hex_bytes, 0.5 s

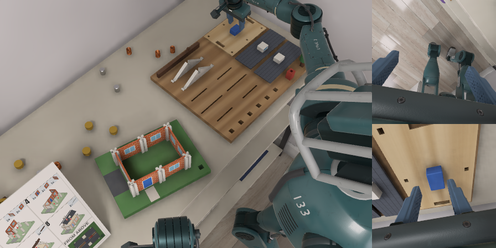R 193 1038 1115, 18 97 18, -73 1 68, 43. L -20 852 188, 0 100 0, 18 0 98, 110. Base. Camera 1114, 0 84 54, 100 0 0

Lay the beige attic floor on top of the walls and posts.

7BF82584C8087F88429BC800800800800800800000800800800
